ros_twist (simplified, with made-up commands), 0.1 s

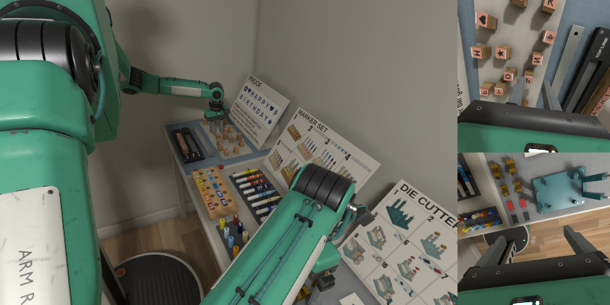R 405 -423 267, 0 0 -100, 0 -100 0, 110. L 514 438 64, -1 0 -100, -100 -8 1, 32. Base. Camera 186 -626 740, 28 76 -59, 94 -34 1

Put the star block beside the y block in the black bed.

right_twist: {linear: {x: 0.000, y: 0.000, z: 0.000}, angular: {x: 0.00, y: 0.00, z: 0.00}}
right_gripper: {position: 0.110}
left_twist: {linear: {x: 0.186, y: -0.083, z: -0.023}, angular: {x: 0.04, y: 0.02, z: 0.05}}
left_gripper: {position: 0.032}
cmd_vel: {linear: {x: 0.000, y: 0.000}, angular: {z: 0.00}}
